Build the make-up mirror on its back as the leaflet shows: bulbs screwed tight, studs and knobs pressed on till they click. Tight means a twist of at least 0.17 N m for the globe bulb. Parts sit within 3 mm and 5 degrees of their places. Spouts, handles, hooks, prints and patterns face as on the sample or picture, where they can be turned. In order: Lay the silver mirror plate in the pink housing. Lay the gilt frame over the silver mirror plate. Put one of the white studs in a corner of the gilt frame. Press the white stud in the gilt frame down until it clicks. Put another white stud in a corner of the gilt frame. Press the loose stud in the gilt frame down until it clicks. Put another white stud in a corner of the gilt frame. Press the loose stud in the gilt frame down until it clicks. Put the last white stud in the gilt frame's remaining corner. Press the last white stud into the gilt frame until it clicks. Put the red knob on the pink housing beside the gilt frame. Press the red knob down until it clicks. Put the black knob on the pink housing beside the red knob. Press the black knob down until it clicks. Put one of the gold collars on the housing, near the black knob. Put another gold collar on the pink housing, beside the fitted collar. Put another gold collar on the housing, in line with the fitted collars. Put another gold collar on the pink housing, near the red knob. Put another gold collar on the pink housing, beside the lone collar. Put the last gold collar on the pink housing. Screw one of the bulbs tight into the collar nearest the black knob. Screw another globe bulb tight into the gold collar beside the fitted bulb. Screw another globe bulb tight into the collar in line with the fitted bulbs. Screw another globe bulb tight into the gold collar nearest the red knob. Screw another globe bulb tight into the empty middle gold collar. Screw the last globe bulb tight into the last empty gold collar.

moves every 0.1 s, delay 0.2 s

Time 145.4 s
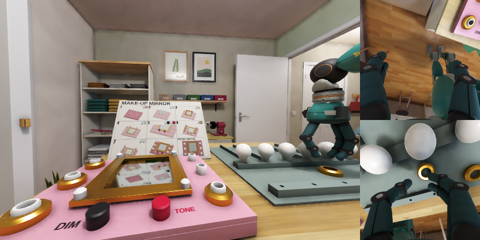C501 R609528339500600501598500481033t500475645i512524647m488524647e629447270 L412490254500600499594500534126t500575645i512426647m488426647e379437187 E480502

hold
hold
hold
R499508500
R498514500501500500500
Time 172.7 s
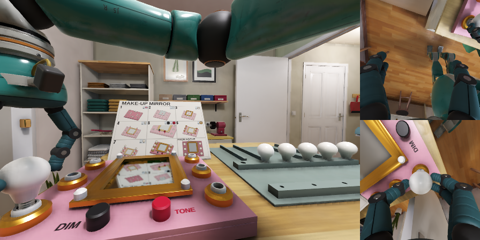C501 R445516294499600500456500410040t500471645i512528646m488528646e517460314 L410488255500600499594500535126t500575645i512426647m488426647e377435188 E480502

R500500500500522500500t500499500i500501500m500501500
R500500500499502500500t500498500i500502500m500502500
R500501501499486500500t500497500i500503500m500503500
R500500501500468500500t500496500i500504500m500504500
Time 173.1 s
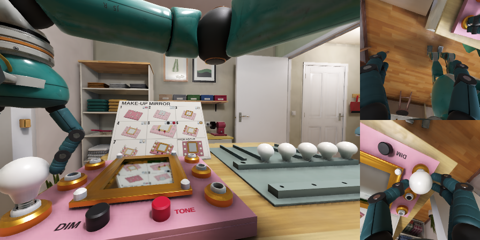C501 R445516294499600500420500441043t500470645i512530646m488530646e517459314 L410488255500600499594500535126t500575645i512426647m488426647e377435188 E480502

R500500500501453500500
R499500499500446500500m500502500
R499500499500445500500t500498500
R500500500500445500500
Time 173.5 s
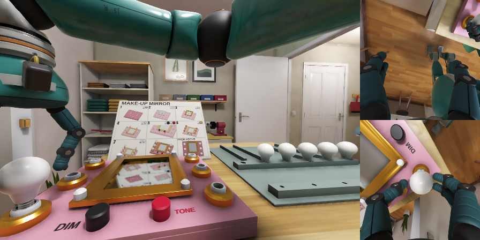C501 R445516294499600500462500408050t500466645i512534646m488533646e517460314 L410488254500600499594500535126t500575645i512426647m488426647e377435188 E480502

R500500500500445500500
R499500500500445500500
R499500500500445500500
R500500499500445500500
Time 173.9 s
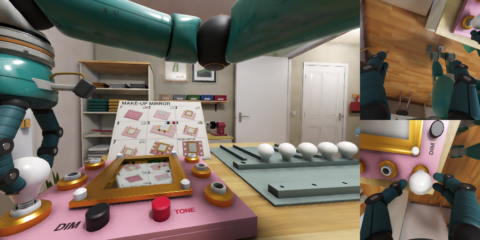C501 R445516294499600500542500409052t500465645i512534646m488534646e517462314 L410488255500600499594500535126t500575645i512426647m488426647e377435188 E480502

R500500499500445500500
R500500499500445500500
R500500500500445501500
R500500500500444501500
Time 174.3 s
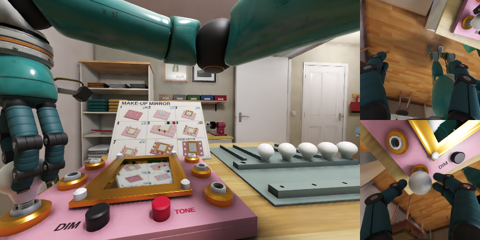C501 R445516293500600500595500469052t500465645i512534646m488534646e516463314 L410488255500600499594500535126t500575645i512426647m488426647e377435188 E480502

R500500500501445500500
R500500499501445500500
R500500499500445500500
R500500500500445500500
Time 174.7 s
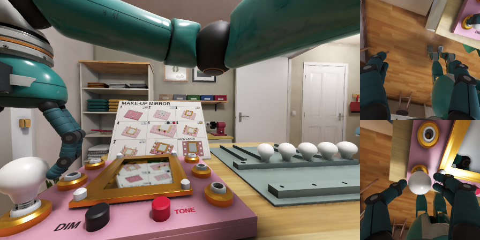C501 R445516293499600500587501550052t500465645i512534646m488534646e517465314 L410488254500600499594500535126t500575645i512426647m488426647e377435188 E480502

R500500500500445500500
R501500500500445500500
R501500500500445500500
R501500500501445500500
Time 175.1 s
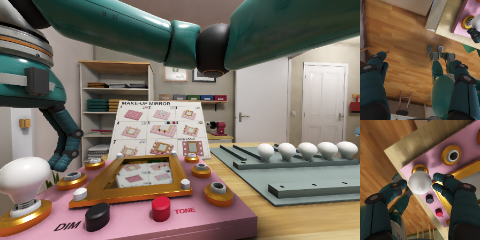C501 R445516293499600500522500598052t500465645i512534646m488534646e516466314 L410488255500600499594500535126t500575645i512426647m488426647e377435188 E480502

R500500500501445500500
R500500500500445500500
R500500501500445500500
R500500501500445500500
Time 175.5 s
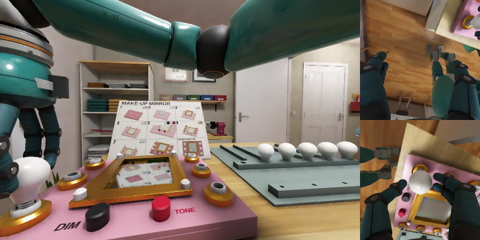C501 R445516293499600500443499582052t500465645i512534646m488534646e517466315 L410488254500600499594500535126t500575645i512426647m488426647e377435188 E480502

R500500501500445500500
R500500500500450500500
R500500500500459500500t500503500i500497500m500497500
R500500500500477500500t500511500i500489500m500489500
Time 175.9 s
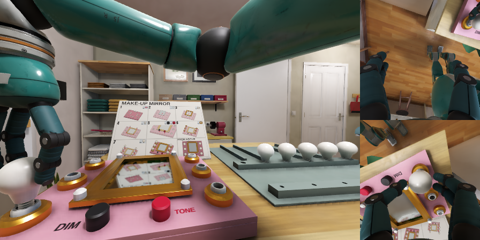C501 R445516294499600500401499514052t500465645i512534646m488534646e517467315 L410488254500600499594500535126t500575645i512426647m488426647e377435188 E480502

R500500500500494500500t500503500i500498500m500498500
Rt500501500i500499500m500499500
Rt500504499i500497499m500497499
R500500500501501500500t500511498i500492499m500492499
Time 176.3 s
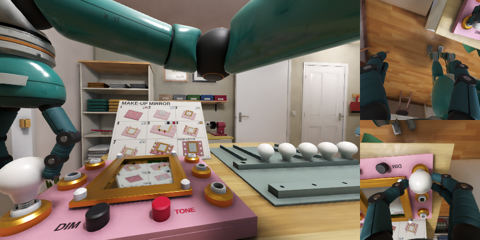C501 R445516294499600500401499486044t500469645i512530646m488530646e517467315 L410488255500600499594500535126t500575645i512426647m488426647e377435188 E480502

Rt500516496i500488498m500488498
Rt500514496
R500500500499502500500t500515496i500488498m500488498
R500500500499518500500
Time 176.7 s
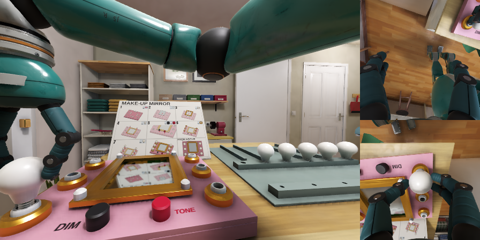C501 R445516294499600501401499487041t500471645i512529646m488528646e517467315 L410488254500600499594500535126t500575645i512426647m488426647e377435188 E480502

R500500500500536500500
R500501500500547500500m500489497
R500501500500553500500
R500501500500555500500
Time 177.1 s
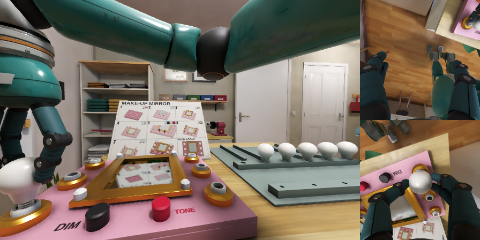C501 R445516293499600500403499523040t500471645i512528647m488528647e517467315 L410488254500600499594500535126t500575645i512426647m488426647e377435188 E480502

R500501500499555500500
R500501500499555500500
R499501500500554500500
R499501500500554500500
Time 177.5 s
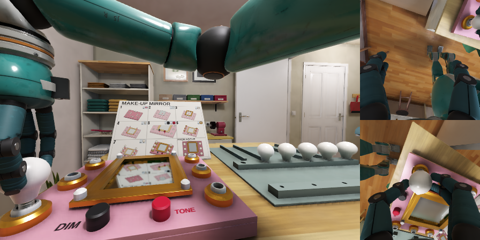C501 R445516293499600500450499587040t500471645i512528647m488528646e517467315 L410488255500600499594500535126t500575645i512426647m488426647e377435188 E480502

R499501501499555500500
R500501501499555500500
R500501501500555500500
R499501501500555500500
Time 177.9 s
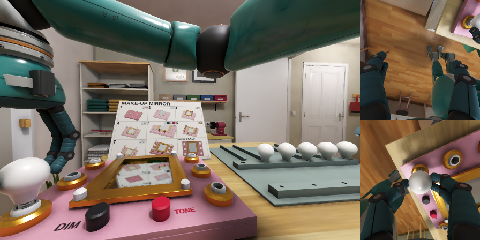C501 R445516293499600500530501596040t500471645i512528647m488528646e516466315 L410488254500600499594500535126t500575645i512426647m488426647e377435188 E480502

R500501501500555500500
R500501501499555500500
R500501501499555500500
R500501501500554500500
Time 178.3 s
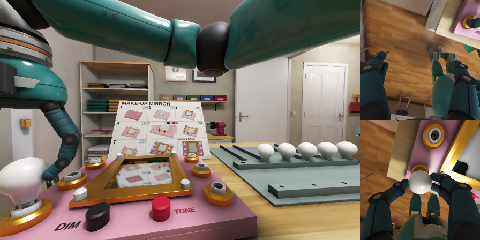C501 R444516293499600500590501543040t500471645i512528647m488528646e516465314 L410488255500600499594500535126t500575645i512426647m488426647e377435188 E480502

R500501502500554500500
R500501502500555500500
R501501502500555500500
R501501501500555500500e502494500
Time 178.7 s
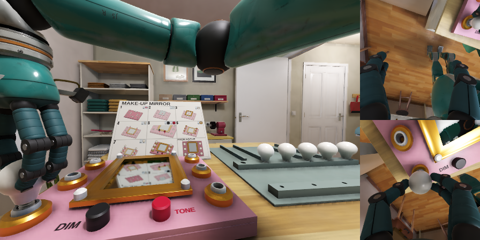C501 R444516293499600500593501464040t500471645i512528647m488528646e516464314 L410488254500600499594500535126t500575645i512426647m488426647e377435188 E480502

R501501501500555500500
R501501501500555500500
R501501501500555500500
R501501501500555500500
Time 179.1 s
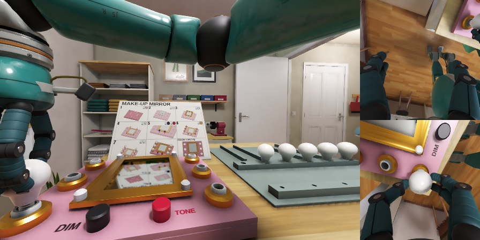C501 R445517294499600500536500407040t500471645i512528647m488528646e517463314 L410488254500600499594500535126t500575645i512426647m488426647e377434188 E480502

R501501501500554500500
R502501501500554500500
R501501500500553500500t500512497i500491498m500491498
R501501500500540500500t500504499i500496499m500497499
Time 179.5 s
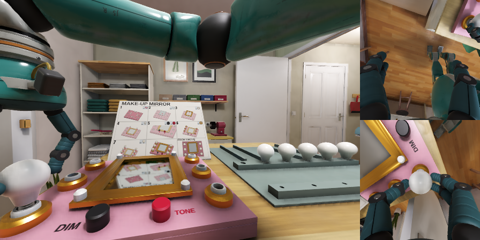C501 R445517294499600500457500410040t500471645i512528647m488528646e517461314 L410488254500600499594500535126t500575645i512426647m488426647e377434188 E480502

R501501500500522500500t500499500i500501500m500501500
R501501500500502500500t500498500i500502500m500502500
R500500500500486500500t500497500i500503500m500502500
R500500500500468500500t500496500i500503500m500503500
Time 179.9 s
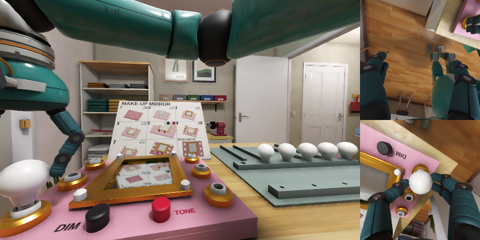C501 R445517294499600500420499440043t500470645i512530647m488530646e517460314 L410488254500600499594500535126t500575645i512426647m488426647e377434188 E480502

R500500500500453500500t500496500i500504500m500504500
R500500500500446500500t500497500i500503500
R499500500500445500500t500498500
R499500500500445500500
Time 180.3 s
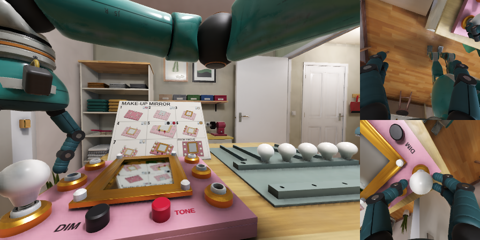C501 R445517294499600500462500408050t500466645i512534647m488533646e517461314 L410488254500600499594500535126t500575645i512426647m488426647e377434188 E480502

R499500500501445500500
R500500500501445500500
R500500499500445500500
R499500499500445500500
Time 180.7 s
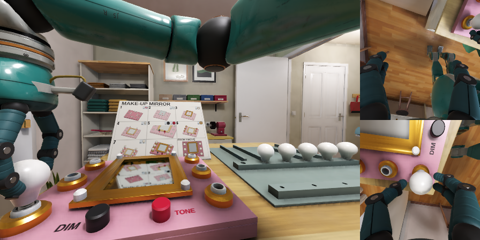C501 R445517294499600500542501409053t500465645i512535647m488534646e517463314 L410488254500600499594500535126t500575645i512426647m488426647e377434188 E480502

R499500500500445500500
R500500500500445500500
R500500499500445500500
R500500499500445500500
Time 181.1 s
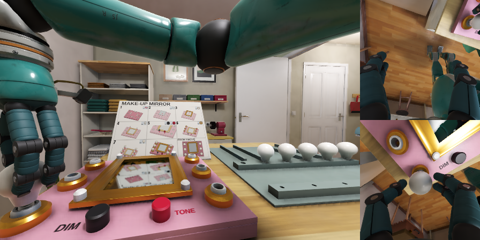C501 R444517294499600500595501470053t500465645i512535647m488534646e517464314 L410488254500600499594500535126t500575645i512426647m488426647e377434188 E480502

R500500500500444500500
R500500500500445500500
R500500500500445500500
R501500500500445501500
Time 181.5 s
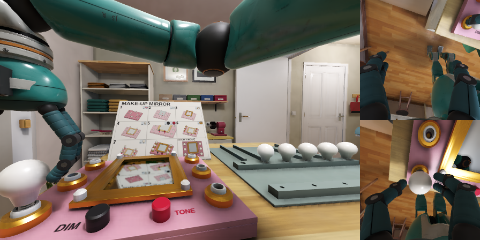C501 R445517293499600500586501550053t500465645i512535647m488534646e516465314 L410488254500600499594500535126t500575645i512426647m488426647e377434188 E480502

R501500500500445501500
R501500500501445500500
R500500499501445500500
R500500500500445500500
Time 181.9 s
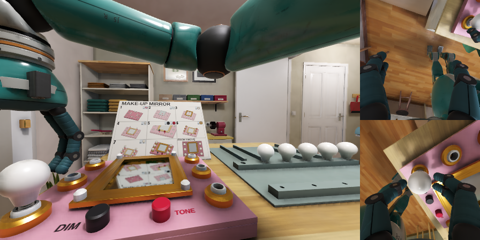C501 R445517293499600500522500598053t500465645i512535647m488534646e517466315 L410488254500600499594500535126t500575645i512426647m488426647e377434188 E480502

R501500500500445500500
R501500501500445500500
R500500501501445500500
R500500501501445500500
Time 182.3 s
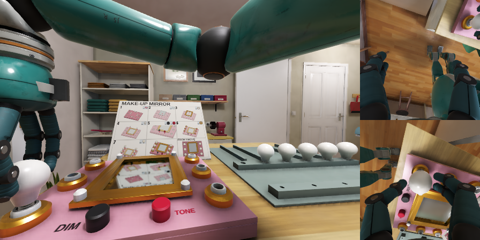C501 R445517293499600500443499582053t500465645i512535647m488534646e517467315 L410488254500600499594500535126t500575645i512426647m488426647e377434188 E480502

R500500500500445500500
R500500500500450500500
R500500500500459500500t500503500i500497500m500497500
R500500500500477500500t500511500i500488500m500489500
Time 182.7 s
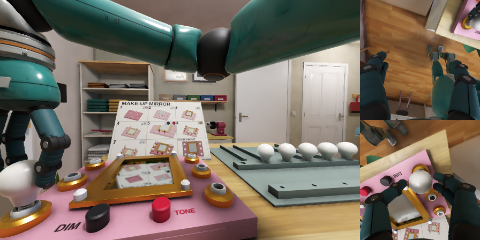C501 R445517294499600500401499514053t500465645i512535647m488534646e517467315 L410488254500600499594500535126t500575645i512426647m488426647e377434188 E480502

R500500500500494500500t500503500i500497500m500498500
R500500500500501500500t500501500i500498500m500499500
Rt500504499i500496499m500497500
R500500500t500510498i500491498m500492499
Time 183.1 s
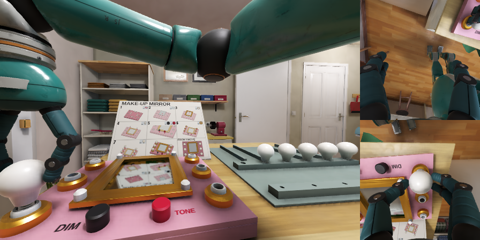C501 R445517294499600500401499486044t500469646i512530647m488530647e517468315 L410488254500600499594500535126t500575645i512426647m488426647e377434188 E480502

Rt500515496i500487497m500488498
R500500500500503500500t500515496m500489497
R500500500500518500500t500515496i500487497m500489497
R500500500500536500500
R500500500500547500500
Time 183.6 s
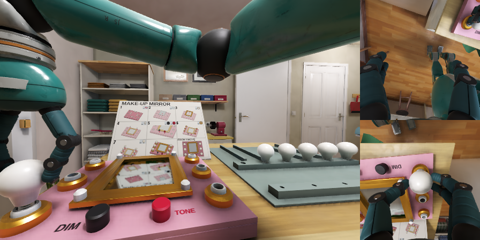C501 R445517294499600500401499488040t500471645i512529647m488528646e517468315 L410488254500600499594500535126t500575645i512426647m488426647e377434188 E480502

R500500500500553500500
R500500500500555500500
R499500500500555500500
R499500500499555500500
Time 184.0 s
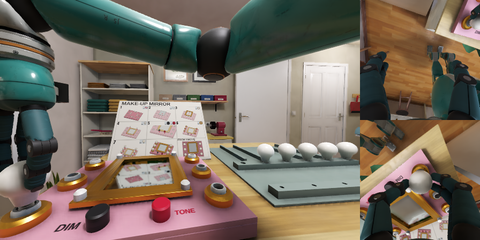C501 R445517293499600500414499551040t500471645i512529647m488528646e517467315 L410488254500600499594500535126t500575645i512426647m488426647e377434188 E480502

R500500500499555500500
R500500501500555500500
R499500501500554500500
R499500501500555500500
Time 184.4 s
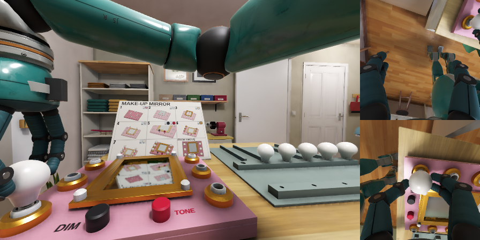C501 R445517293499600500479500598040t500471645i512528647m488528646e517467314 L410488254500600499594500535126t500575645i512426647m488426647e377434188 E480502

R500500501500555500500
R500500501500555500500
R500500501500555500500
R500500501500555500500
